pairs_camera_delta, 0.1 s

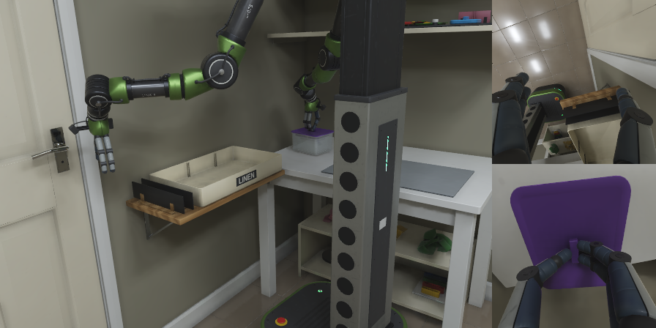R 339 -185 2134, 4 95 30, -74 23 -63, 7, tips 0 -12 144, 12 13 146, -12 13 146. L -444 -7 1296, 1 95 31, -49 -26 83, 126, tips 0 75 145, 12 -74 147, -12 -74 147. Base. Camera 598, -4 -95 -30

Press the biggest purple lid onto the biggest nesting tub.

R: position x=+0 y=-1 z=+0 rotation rx=+0.1 ry=+0.0 rz=-0.1 grip=-7 thumb thumb_x=+0 thumb_y=+17 thumb_z=-8 index index_x=+0 index_y=-14 index_z=-5 middle middle_x=+0 middle_y=-15 middle_z=-6 | L: position x=+0 y=+0 z=+0 | base forward=+0 left=+0 turn_left=+0.0
